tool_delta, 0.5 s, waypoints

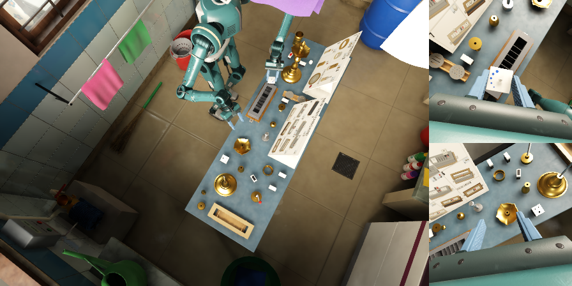R 47 1389 563, 40 82 -41, -72 0 -69, 61. L 279 1477 905, -7 86 -50, -99 0 15, 44. Base. Camera 2437, -6 95 31, 100 6 0

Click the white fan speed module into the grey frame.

R471585591462496555500 L477522593480499536494 B500500500
